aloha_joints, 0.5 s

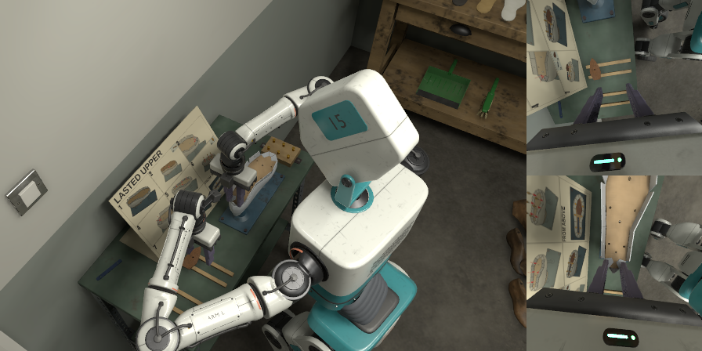R joints 105 -2 -95 83 -75 87 -20, 399 86 136, 0 0 -100, -97 -25 0, 28. L joints 105 74 -85 131 106 -101 -17, 320 293 167, 0 -1 -100, -97 -25 0, 56. Torso joints 306. Base. Camera -216 607 1359, 41 -43 -81, -71 -70 1
[1.839, 1.294, -1.491, 2.281, 1.852, -1.769, -0.294, 0.43, 1.827, -0.035, -1.653, 1.457, -1.309, 1.511, -0.354, 0.22, 0.306, 0.000, 0.000, 0.000]

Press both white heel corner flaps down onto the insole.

[1.840, 1.290, -1.491, 2.281, 1.853, -1.770, -0.290, 0.43, 1.839, -0.103, -1.633, 1.440, -1.296, 1.515, -0.300, 0.22, 0.305, 0.000, 0.000, 0.000]
